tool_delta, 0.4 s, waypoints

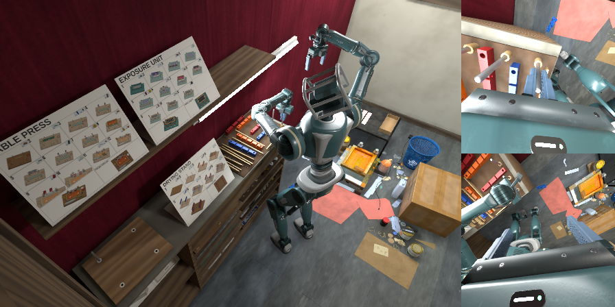R 495 932 1557, 0 100 0, 84 0 54, 110. L 353 1340 1543, 0 100 0, 79 0 -61, 9. Base. Camera 1430, -1 74 67, 100 1 0

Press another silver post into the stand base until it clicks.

L500500484500500500491 B500500500
